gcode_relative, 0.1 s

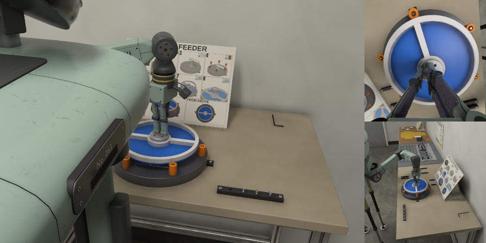R 638 -106 102, 0 0 -100, -95 31 1, 9. Base. Camera -261 -306 589, 88 14 -45, 17 -98 4

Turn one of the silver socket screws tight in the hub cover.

G91 G1 X1.0 Y-0.9 Z0.0 A-0.2 B-0.1 C-12.5 S5.1
